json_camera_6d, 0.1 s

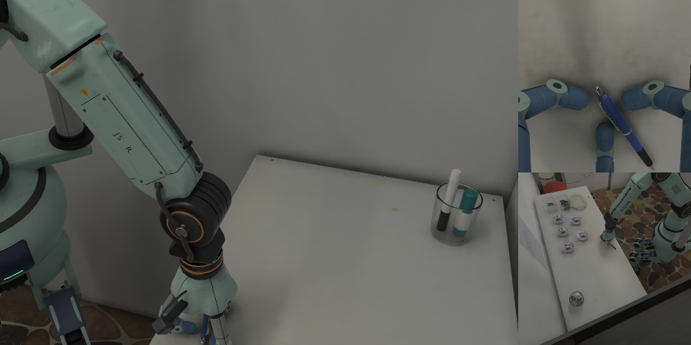R -79 249 801, 0 81 59, -48 -51 71, 34, tips 0 -25 133, 22 13 133, -21 13 132. Camera 671, 0 -81 -59
{"arm": {"position": [-0.079, 0.249, 0.801], "rotation": [-0.878, 0.282, -0.387, -0.479, -0.514, 0.711], "gripper": 0.034, "thumb": [0.000, -0.025, 0.133], "index": [0.022, 0.013, 0.133], "middle": [-0.021, 0.013, 0.132]}}

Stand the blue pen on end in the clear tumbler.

{"arm": {"position": [-0.079, 0.249, 0.801], "rotation": [-0.878, 0.282, -0.387, -0.479, -0.514, 0.711], "gripper": 0.026, "thumb": [0.000, -0.020, 0.133], "index": [0.018, 0.010, 0.133], "middle": [-0.017, 0.010, 0.132]}}
